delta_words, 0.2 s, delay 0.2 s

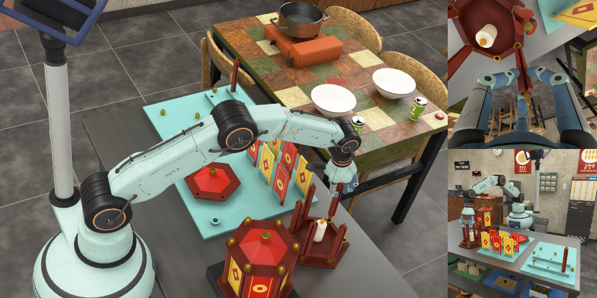R 452 1180 1079, 18 98 10, 55 -19 82, 19, tips 0 -15 147, 15 9 146, -17 9 146. Base. Camera 2186, 5 69 72, 100 -8 0

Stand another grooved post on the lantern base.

R left 1 down 12 close 15t500507497i490495495m509495496
